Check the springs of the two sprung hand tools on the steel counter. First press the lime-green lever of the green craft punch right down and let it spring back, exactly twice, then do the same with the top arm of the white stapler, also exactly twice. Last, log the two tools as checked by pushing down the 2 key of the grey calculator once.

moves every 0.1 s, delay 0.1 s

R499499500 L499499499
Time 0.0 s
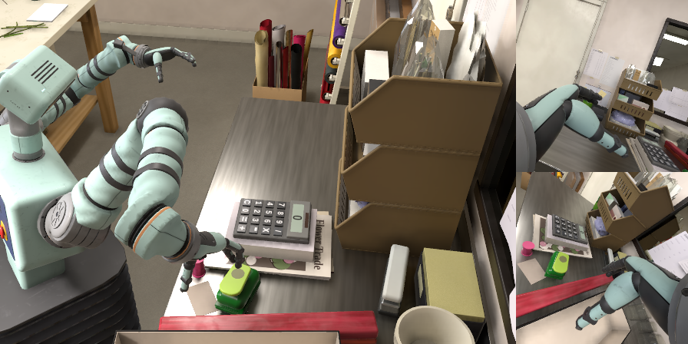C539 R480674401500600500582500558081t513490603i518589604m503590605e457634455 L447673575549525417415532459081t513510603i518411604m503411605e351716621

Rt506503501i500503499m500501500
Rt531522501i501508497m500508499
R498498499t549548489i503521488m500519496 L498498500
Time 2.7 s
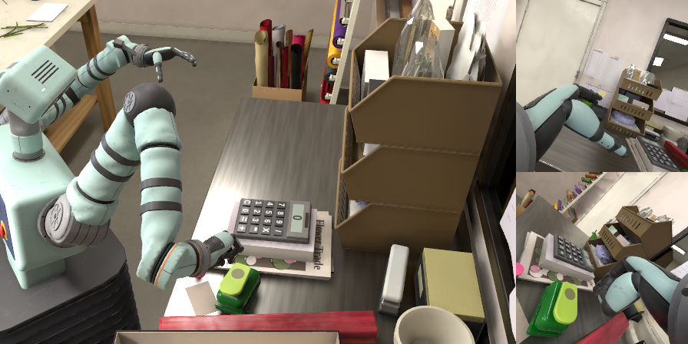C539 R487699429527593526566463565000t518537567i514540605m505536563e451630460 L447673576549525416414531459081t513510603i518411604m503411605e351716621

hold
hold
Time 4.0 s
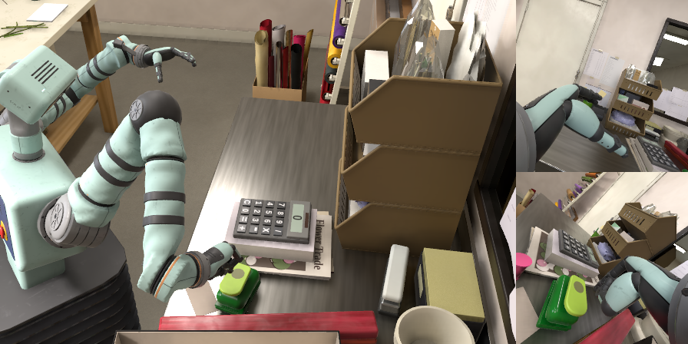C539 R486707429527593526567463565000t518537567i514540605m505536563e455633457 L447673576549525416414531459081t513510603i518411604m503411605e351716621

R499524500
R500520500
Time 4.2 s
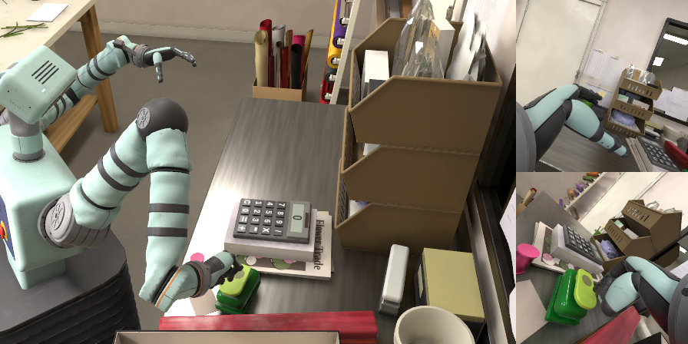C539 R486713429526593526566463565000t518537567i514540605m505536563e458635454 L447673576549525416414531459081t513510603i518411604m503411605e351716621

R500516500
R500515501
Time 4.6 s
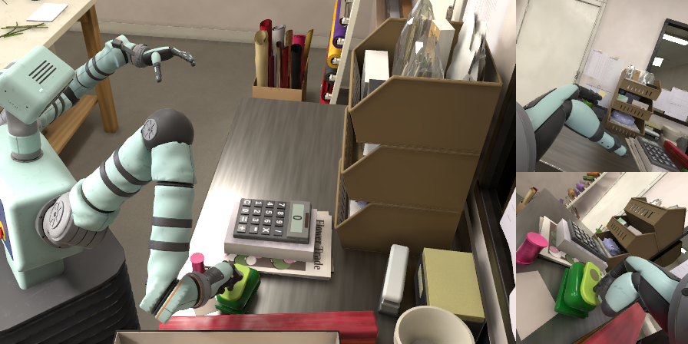C539 R486718428527592527566462565000t518537567i514541605m505536563e461638450 L446672575549524416415532459081t513510603i518411604m503411605e351716621

R503505503 L505500499
R504501500500500500500
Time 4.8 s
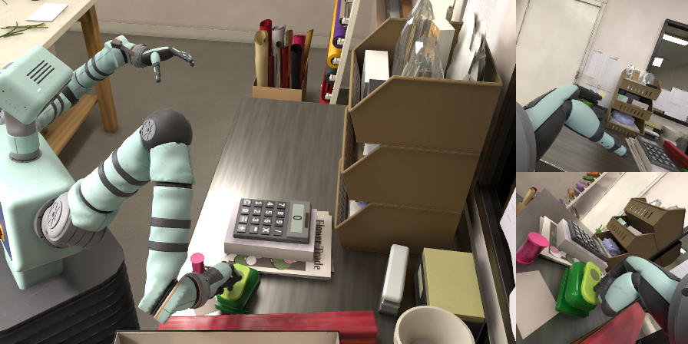C539 R485718428528592527566462565000t518537567i514542605m505536563e461638450 L446672575549524416415532459081t513510603i518411604m503411605e351716621

Ri500499500 L501499500
hold
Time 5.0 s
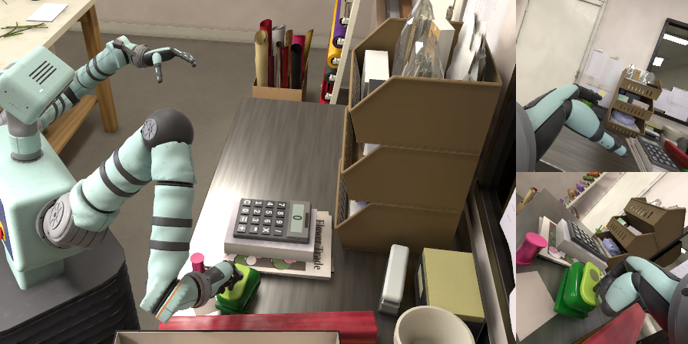C539 R486718428528592527566461565000t518537567i515539604m505536563e460637451 L447673576549524416414531459081t513510603i518411604m503411605e351716621

Ri499502501 L499497497
hold
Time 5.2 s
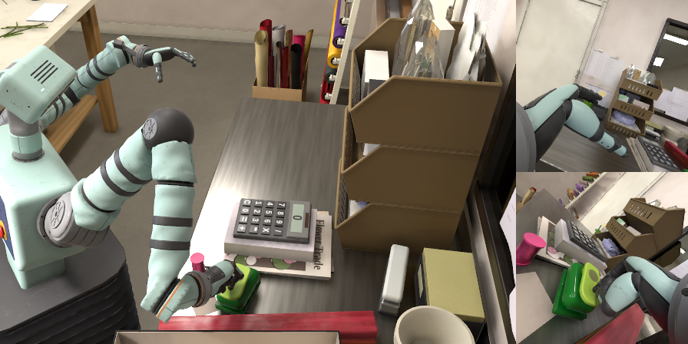C539 R486718429528592527566461565000t518537567i515539604m505536563e460637450 L446673576549524416415531459081t513510603i518411604m503411605e351716621

R501503499i500502501
R502502500499500501500
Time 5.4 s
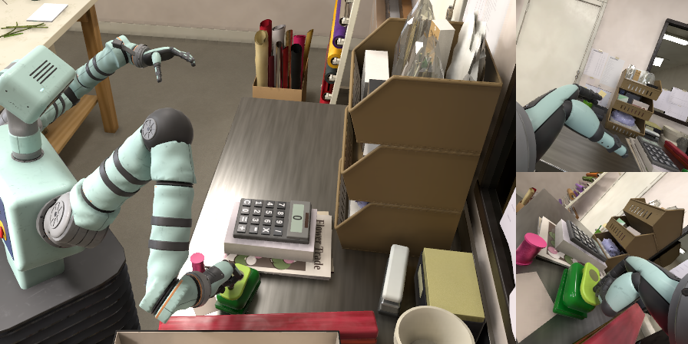C539 R486718428528592527566461565000t518537567i514540605m505536563e460637450 L446673576549524416415532459081t513510603i518411604m503411605e351716621

R502499500499500502500
R501493500499500502500
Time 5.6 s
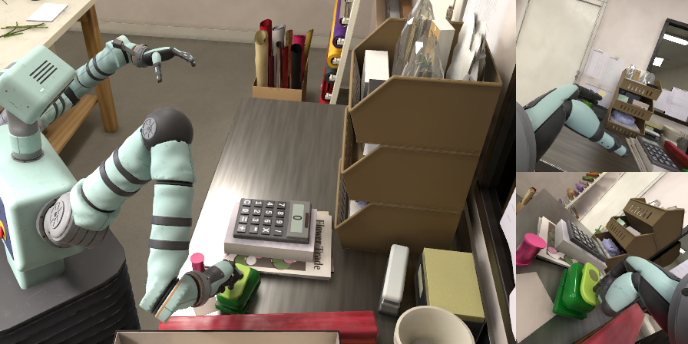C539 R486717429528592527566462565000t518537567i515540605m505536563e460637451 L446673576549524416414532459081t513510603i518411604m503411605e351716621

R500487499
R500488499i499501500
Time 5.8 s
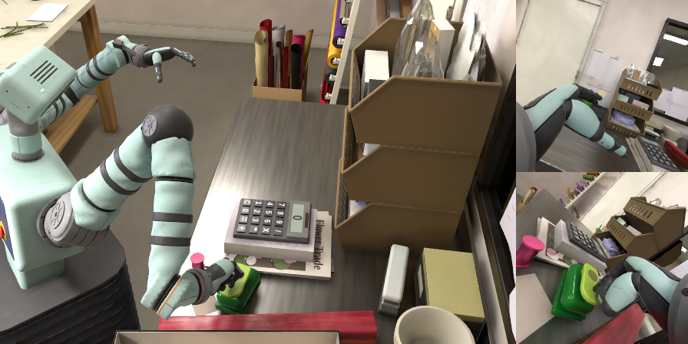C539 R486716429526593526567463565000t518537567i515541605m505536563e460637453 L447673576549524416414531459081t513510603i518411604m503411605e351716621

R499491499i499500500
R498498499
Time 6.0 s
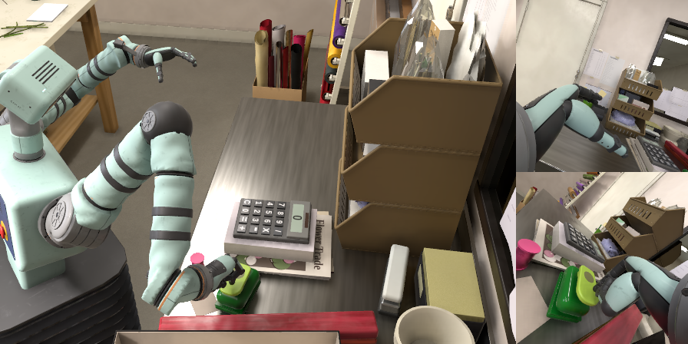C539 R487714429526593526567464565000t518537567i515541605m505536563e458636454 L447673576549525416414531459081t513510603i518411604m503411605e351716621

R498505499i500501500
R499511500
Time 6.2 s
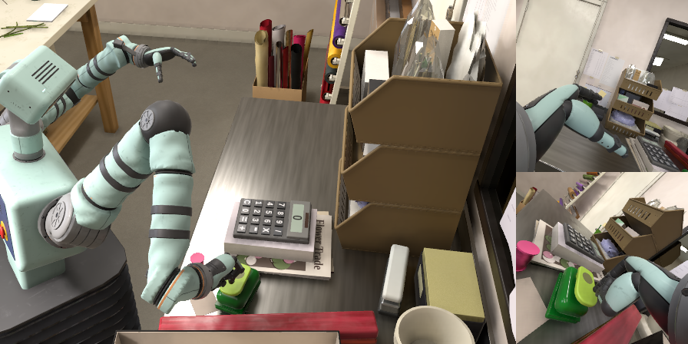C539 R487713428526593526567463565000t518537567i514540605m505536563e458636454 L447673575549525416414532459081t513510603i518411604m503411605e351716621

R500514500
R500513500
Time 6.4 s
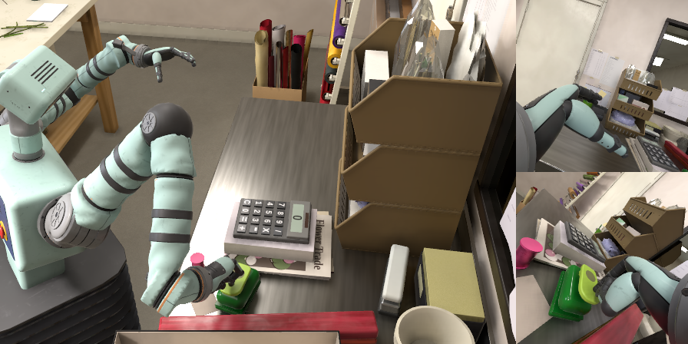C539 R486716429526593526567463565000t518537567i515540604m505536563e460637453 L447673576549525416414532459081t513510603i518411604m503411605e351716621

R500512501i499503501
R500510501
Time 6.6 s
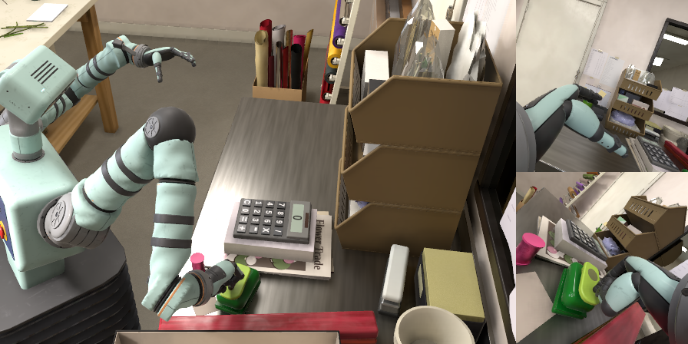C539 R487718428526593526567463565000t518537567i515539604m505536563e461638452 L447672575549525416414532459081t513510603i518411604m503411605e351716621

Ri499504502
hold
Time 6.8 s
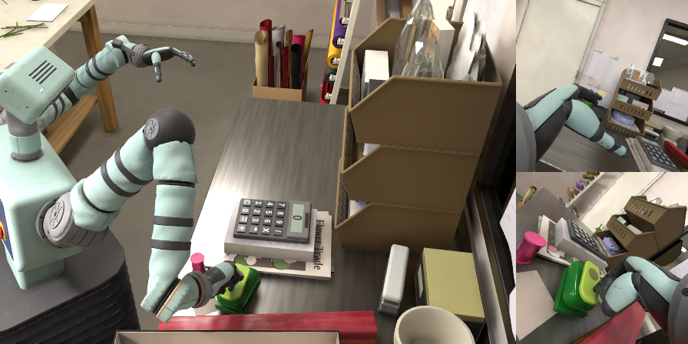C539 R486718428527593526567463565000t518537567i515540604m505536563e461638451 L446672575549524416415532459081t513510603i518411604m503411605e351716621

hold
R502501502i500501500
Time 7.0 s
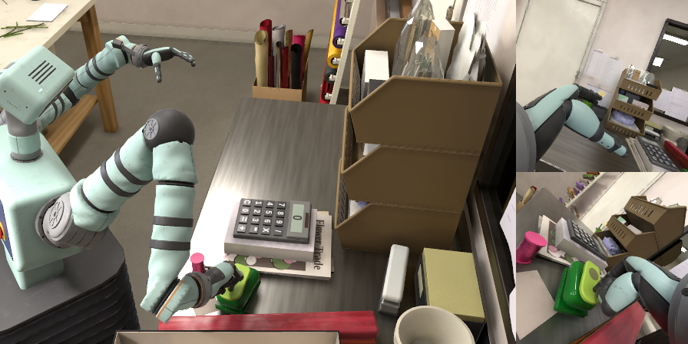C539 R486718428527593526567463565000t518537567i515539604m505536563e461638451 L446673576549524416415532459081t513510603i518411604m503411605e351716621

R502493502
R501488502
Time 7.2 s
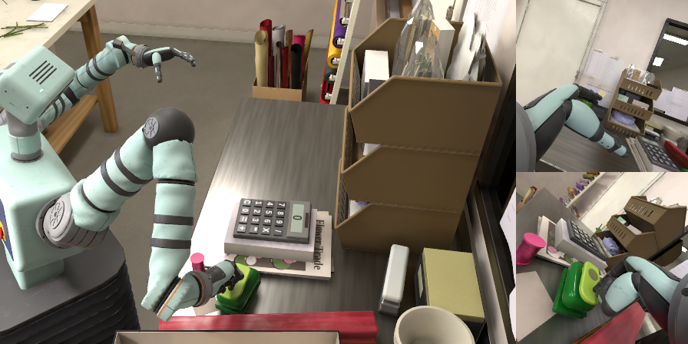C539 R487717428526593526567463565000t518537567i515539604m505536563e461638452 L447673576549525416414531459081t513510603i518411604m503411605e351716621

R502483502i499504501
R513472504500502499500i500501501
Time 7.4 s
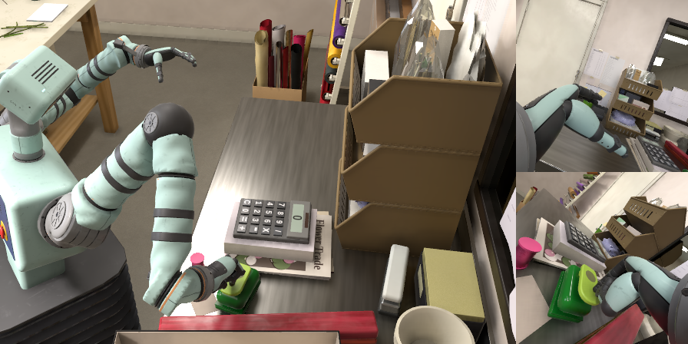C539 R487714429526593526567464565000t518537567i515540604m505536563e460637454 L447673576549525416414531459081t513510603i518411604m503411605e351716621

R526462507500504499500
R537465512500504499500
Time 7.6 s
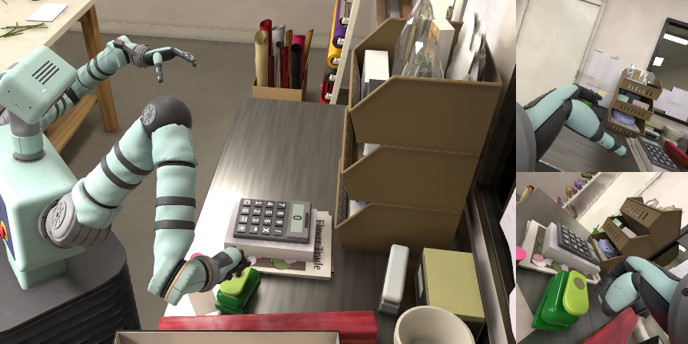C539 R492707430527593525568463564000t518537567i514542605m505536563e458636459 L447673575549525417414532459081t513510603i518411604m503411605e351716621

R545472515500505499500
R549480516501505499500
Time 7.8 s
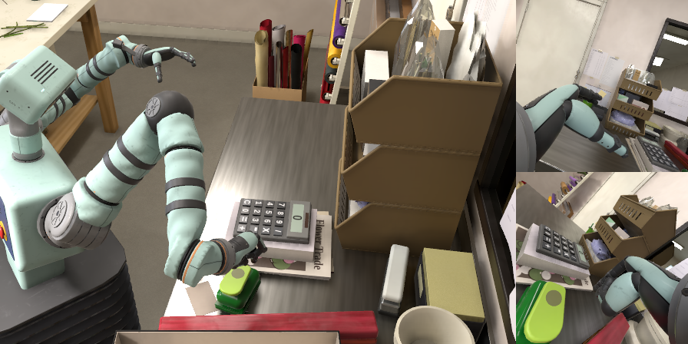C539 R501700433527593524570464561000t518537567i515541605m505536563e459638467 L447672575549525417415532459081t513510603i518411604m503411605e351716621

R551485516501505499500e518532526
R551489516501505498500e520537523
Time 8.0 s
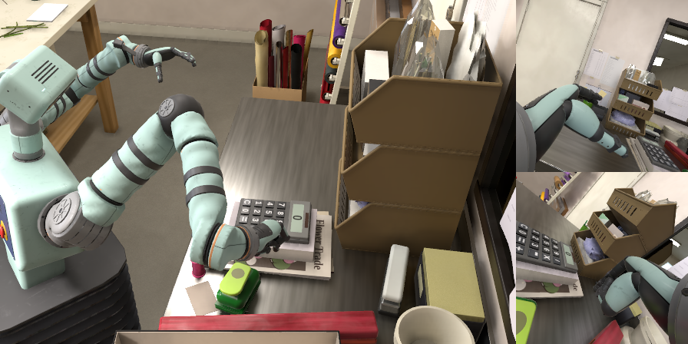C539 R512697436528593523572464559000t518537567i515541605m505536563e462644474 L447673576549525417414531459081t513510603i518411604m503411605e351716621

R550491516501505498500e522544521
R551495517501505498500e522547515
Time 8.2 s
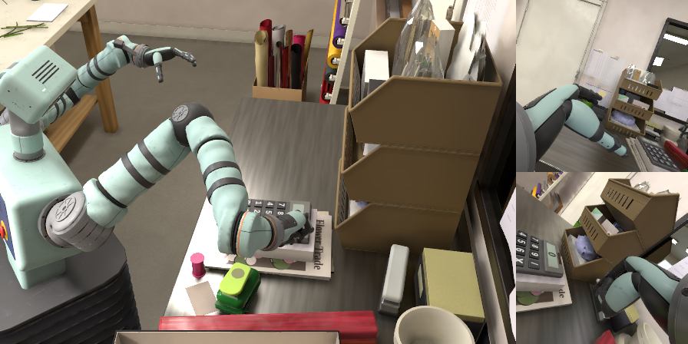C539 R524694440529593522574464556000t518537567i515540605m505536563e467652479 L447672576549525417414532459081t513510603i518411604m503411605e351716621

R552499517501505498500e519546510
R552501518501505498500e517543503 Le501502500
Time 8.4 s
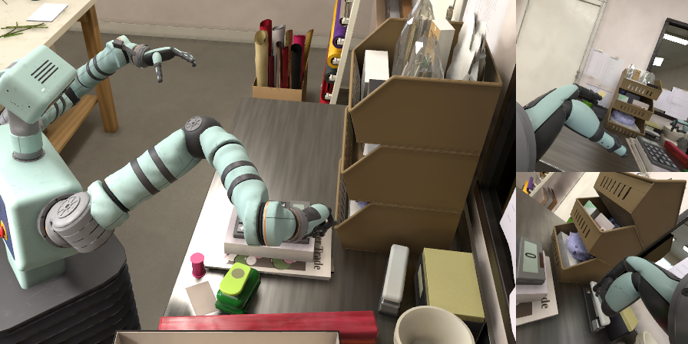C539 R536694443530593522576463553000t518537567i515540605m505536563e472661481 L447673576549525417415532459081t513510603i518411604m503411605e350716621

R551504518501505498500e515537498
R550507516500505498500e512530494
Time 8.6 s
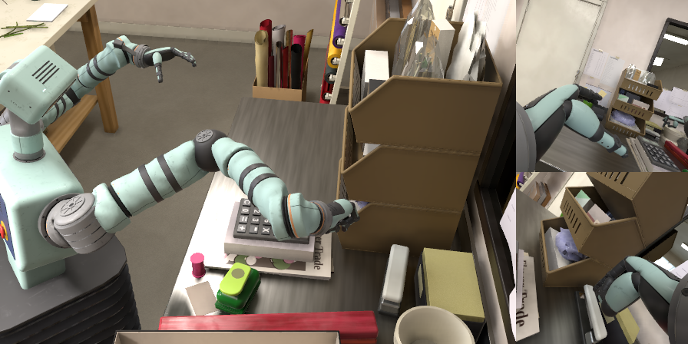C539 R548694447530593521578463551000t518537567i515540605m505536563e476670482 L447673576549525417415531459081t513510603i518411604m503411605e351716621

R549511515500505497500e511525490
R549516516501506497500
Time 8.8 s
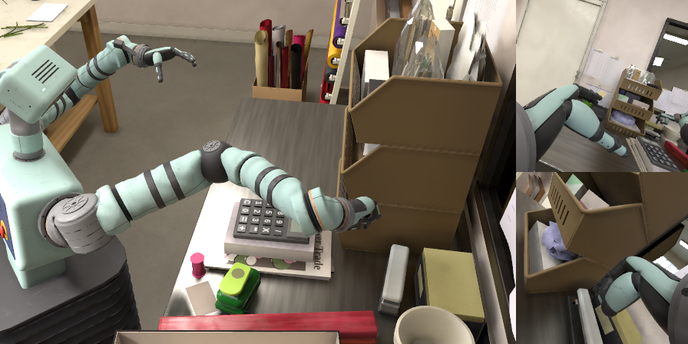C539 R559697451531593519580463548000t518537567i515540605m505536563e478676480 L447673576549525417414531459081t513510603i518411604m503411605e350716621

R546519515501506498500
R536521512501504498500
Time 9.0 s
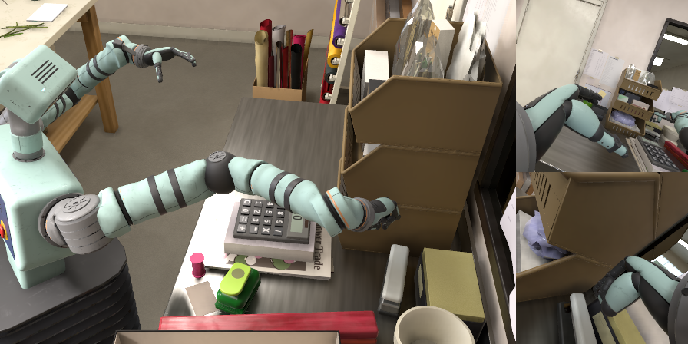C539 R570701454532593519581463545000t518537567i515540605m505536563e481681476 L447673576549525417414532459081t513510603i518411604m503411605e350716621

R525520508501504497500
R514513504
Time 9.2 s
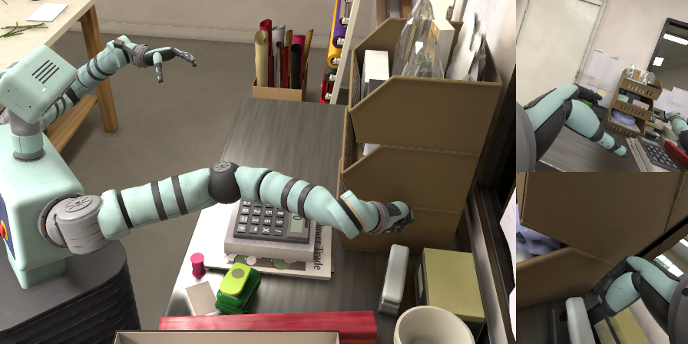C539 R578706456533593518582462543000t518537567i515540605m505536563e483684472 L447673576549525417414531459081t513510603i518411604m503411605e350716621

R505505502
R500501501
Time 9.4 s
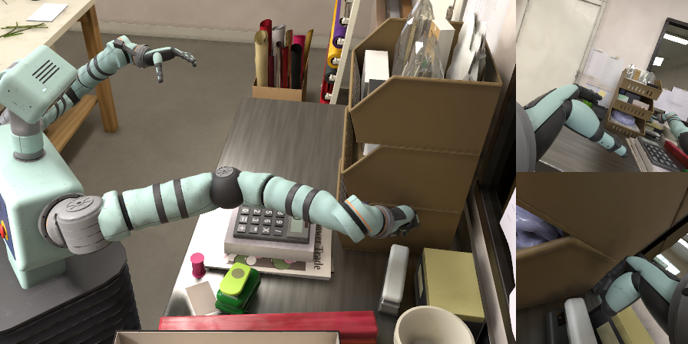C539 R580709457534592518582461541000t518537567i515540605m505536563e483687470 L447673575549525417414531459081t513510603i518411604m503411605e350716621

hold
hold
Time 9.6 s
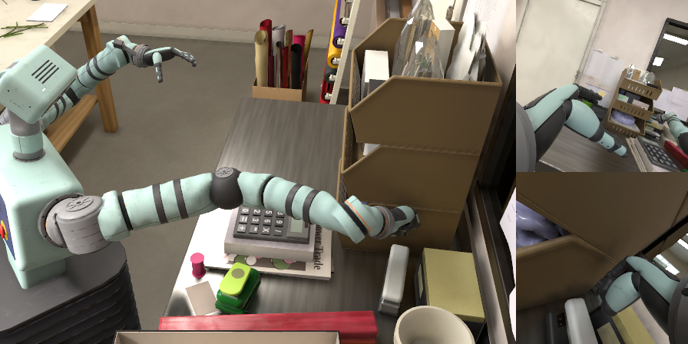C539 R581709457535592518582461541000t518537567i515540605m505536563e483687470 L447673575549525417414532459081t513510603i518411604m503411605e350716621

hold
R498503500
R497509500
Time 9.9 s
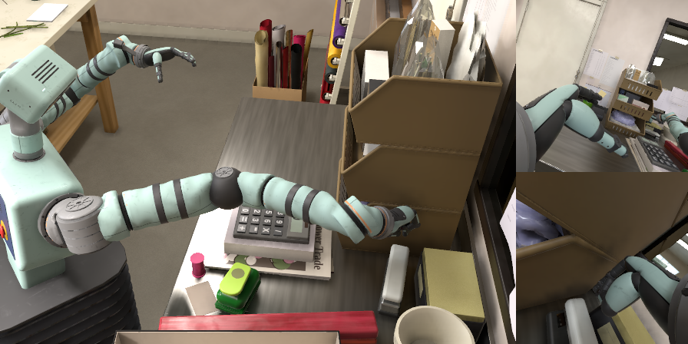C539 R581709457535592518582461541000t518537567i515540605m505536563e483687471 L447673576549525416414531459081t513510603i518411604m503411605e350716621

R496514500
R497518501499500499500
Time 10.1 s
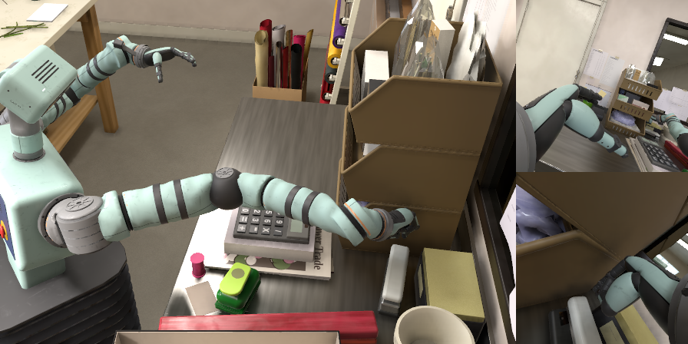C539 R580712457535592518582460541000t518537567i515540605m505536563e483688471 L447673575549525416414531459081t513510603i518411604m503411605e350716621

R499521500
R500522500500500500500
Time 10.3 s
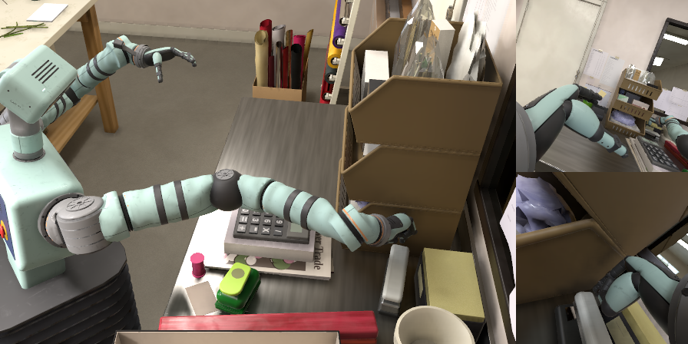C539 R580716457536592518582460541000t518537567i515540605m505536563e483691473 L447673576549525416414531459081t513510603i518411604m503411605e350716621

R500520500
R501523500
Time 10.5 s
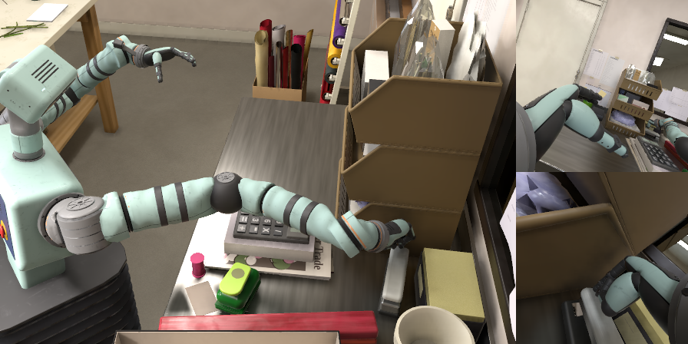C539 R580720458536591518582460541000t518537567i515541605m505536563e483693473 L447673576549525416414532459081t513510603i518411604m503411605e350716621

R504524501i500497499
R506524501
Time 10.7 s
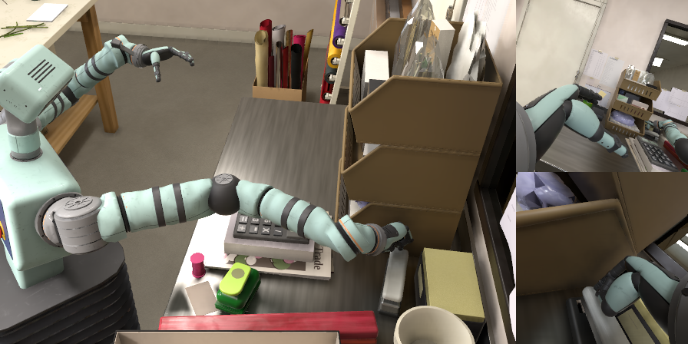C539 R579722458537591518581459541000t518537567i514545606m505536563e483695473 L445672576549524416415532459081t513510603i518411604m503411605e351716621

R507523500
hold
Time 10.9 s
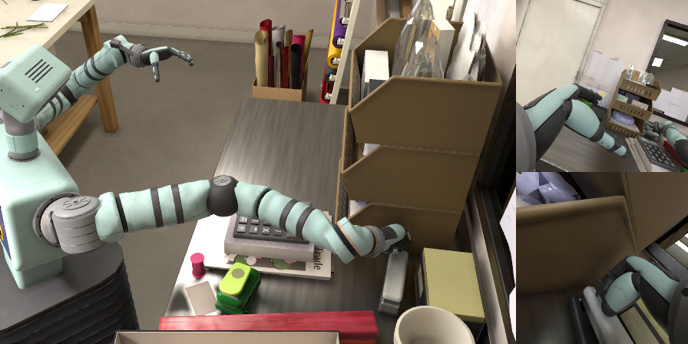C539 R579723458538591518581458541000t518537567i514546606m505536563e483696472 L445672576549524416415532459081t513510603i518411604m503411605e351716621

R507521500i501493498
hold
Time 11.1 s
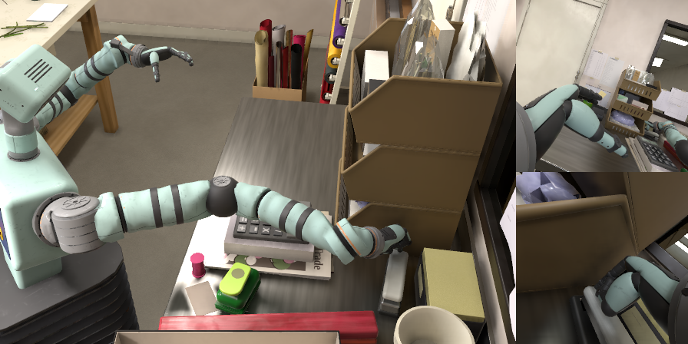C539 R579723458538591518581458541000t518537567i513546606m505536563e484696472 L445672576549524416415532459081t513510603i518411604m503411605e351716621

Ri501492498
R508520501i501491497
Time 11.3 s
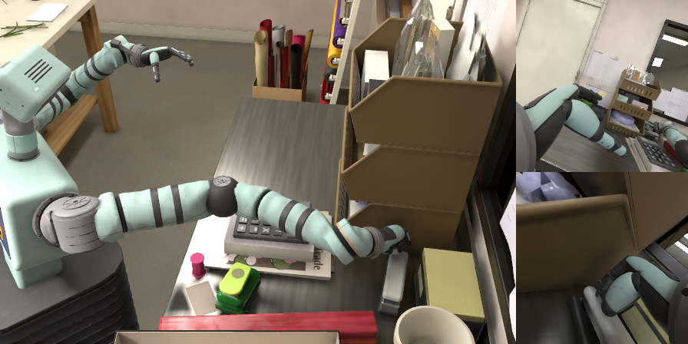C539 R579723458538591518581457541000t518537567i513546606m505536563e484696472 L445672576549524416415532459081t513510603i518411604m503411605e351716621

Ri502489497
Ri502489496
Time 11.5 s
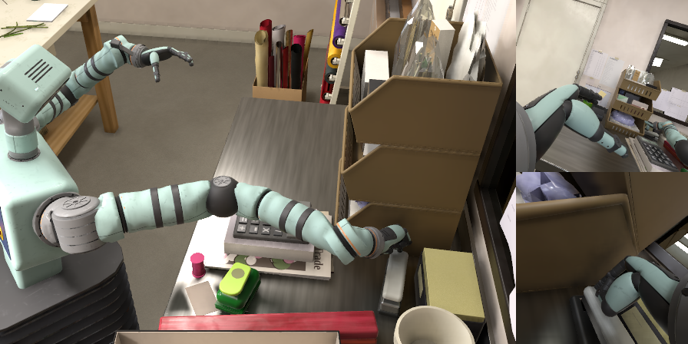C539 R579723458538591518581457541000t518537567i514545606m505536563e484696472 L445672576549524416415532459081t513510603i518411604m503411605e351716621

R505518500i502489496
R504507499
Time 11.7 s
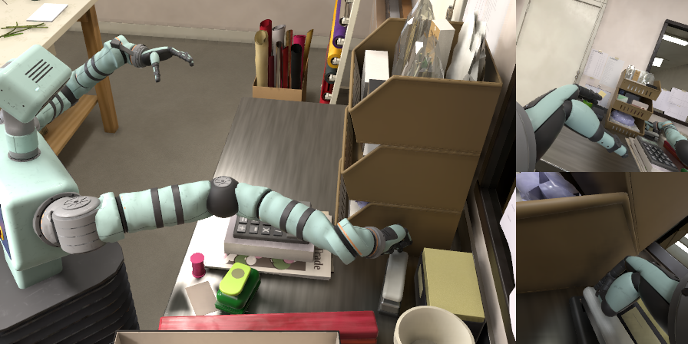C539 R579723458538591518581458541000t518537567i514544606m505536563e484696472 L445672576549524416415532459081t513510603i518411604m503411605e351716621

R504496499i502489496
R503488499i502488496
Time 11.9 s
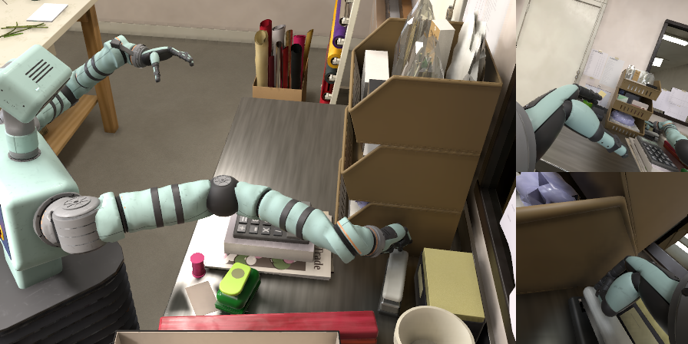C539 R579722458538591518581458541000t518537567i514545606m505536563e484695472 L445672576549524416415532459081t513510603i518411604m503411605e351716621

R501483499i502489496
R498484498i502489495
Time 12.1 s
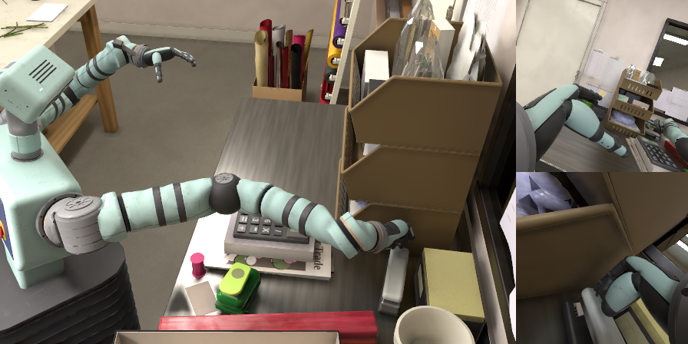C539 R580719458537591518582459541000t518537567i514541605m505536563e483693473 L447673576549525416414531459081t513510603i518411604m503411605e351716621

R496488498i501496498
R496497499i499504501
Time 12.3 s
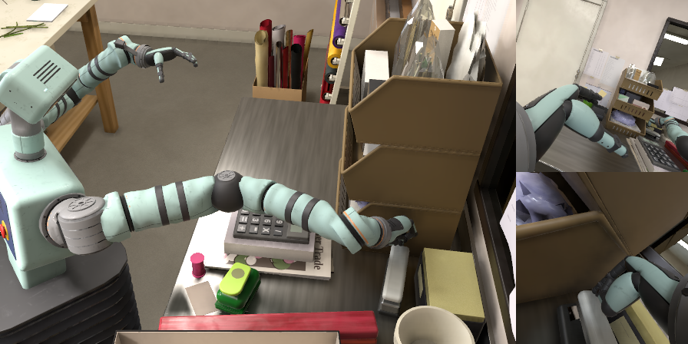C539 R581716458536592518582460541000t518537567i516535603m505536563e483691473 L448673576549525416414531459081t513510603i518411604m503411605e351716621

R497505500i499506503
R499514500i499507503
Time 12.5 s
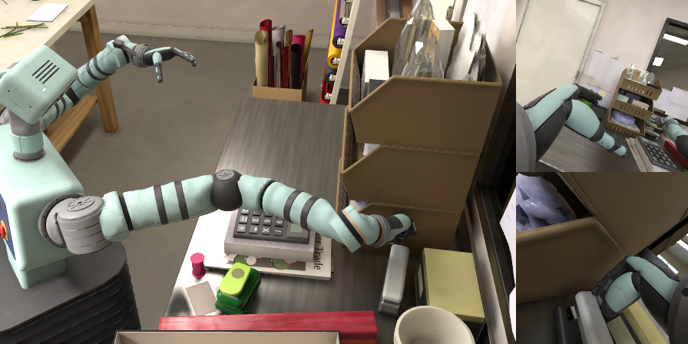C539 R580715457536592518582460541000t518537567i516533602m505536563e483690473 L447672575549525417415532459081t513510603i518411604m503411605e350716621

R501520500
R501519500
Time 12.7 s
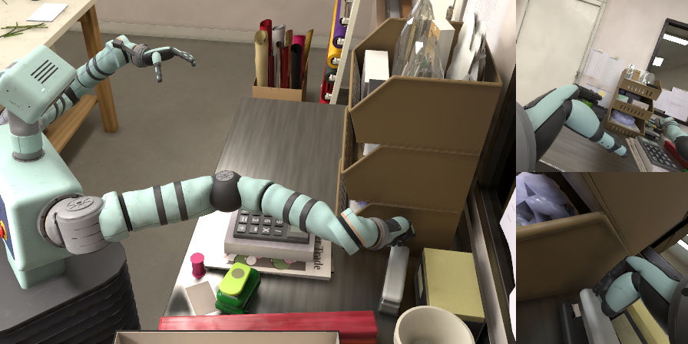C539 R580719458536592518582460541000t518537567i515539604m505536563e483692473 L447672576549525417415532459081t513510603i518411604m503411605e350716621

R502522500
R504523501i499502501
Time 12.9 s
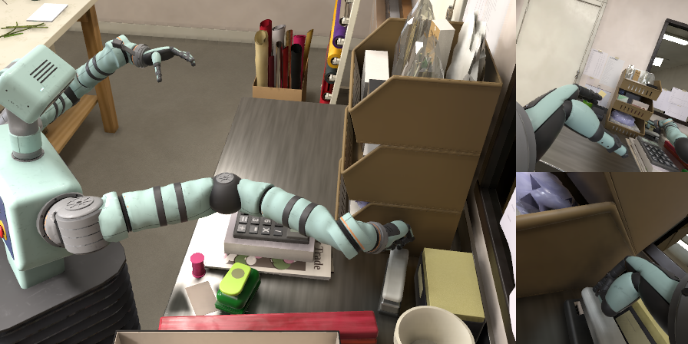C539 R579721458537591518582459541000t518537567i515540605m505536563e483694473 L446672576549524416415532459081t513510603i518411604m503411605e351716621

R506522501
R507522501
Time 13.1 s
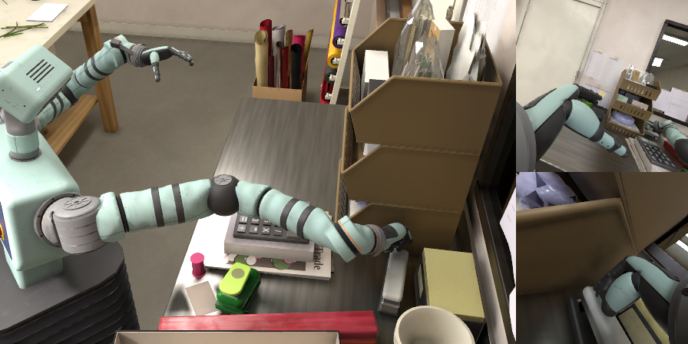C539 R579722458537591518581459541000t518537567i514542605m505536563e483695473 L445672576549524416415532459081t513510603i518411604m503411605e351716621

R507521500i500498499
R507521500i500497499
